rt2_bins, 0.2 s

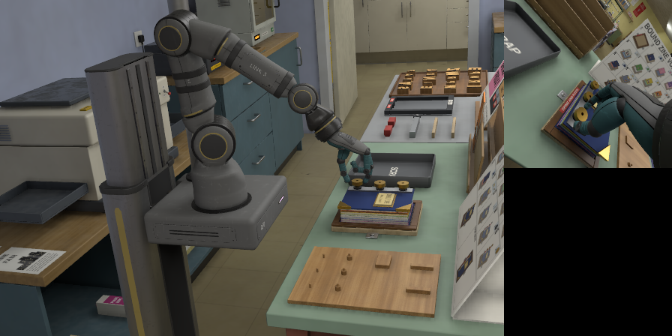R 396 -5 78, 0 0 -100, 100 -3 0, 17, tips 13 19 104, 13 60 105, 5 37 61. Base. Camera 635 -1274 588, -34 88 -34, 94 32 -10

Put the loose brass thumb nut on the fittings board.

0 128 128 127 127 129 68 200 128 128 128 128 128 128 128 128 128 128 128 128
